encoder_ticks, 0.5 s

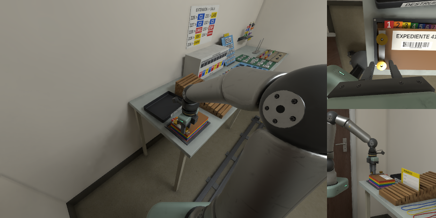R joints 35 9 43 121 -8 52 -36, 427 32 79, 0 0 -100, 75 -66 0, 42. Torso joints 370. Base. Head 0 42. Camera 16 150 588, 74 0 -67, 0 -100 0
2446,2148,2536,3428,1960,2644,1636,42,370,0,0,2048,2047,2525

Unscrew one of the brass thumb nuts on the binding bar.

2352,2135,2433,3431,1981,2638,2331,42,370,0,0,2048,2047,2525
